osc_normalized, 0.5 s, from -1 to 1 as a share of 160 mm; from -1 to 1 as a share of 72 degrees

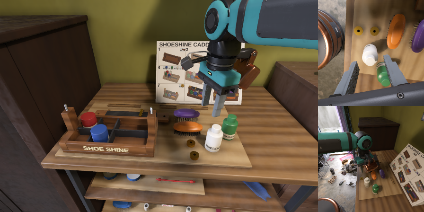R 516 380 979, 0 1 -100, 77 64 1, 47. Camera 98 366 1245, 77 32 -55, 38 -92 -1

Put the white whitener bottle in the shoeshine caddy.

[0.032, -0.077, -0.151, 0.000, 0.000, 0.000, 0.14]
